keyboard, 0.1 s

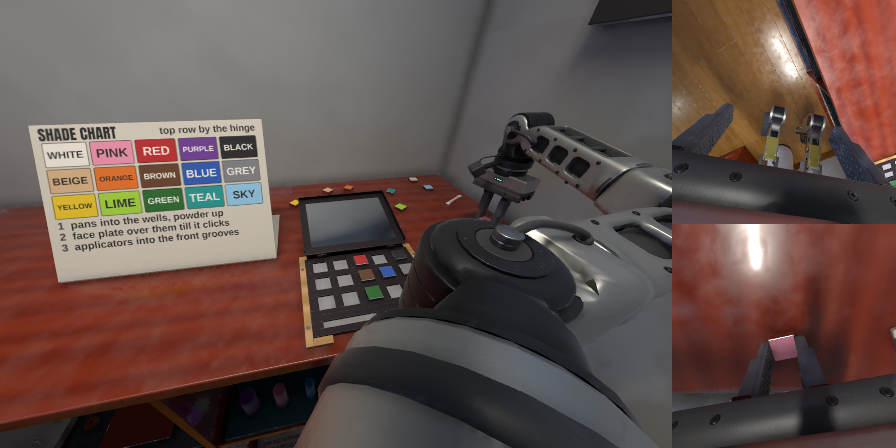R 382 306 475, 0 100 0, -39 0 92, 27. L -422 97 -16, 0 100 0, 50 0 87, 110. Base. Head -60 34. Camera 350, 0 57 82, 100 0 0

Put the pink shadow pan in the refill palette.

R> a18 r2 s12 e6 x27
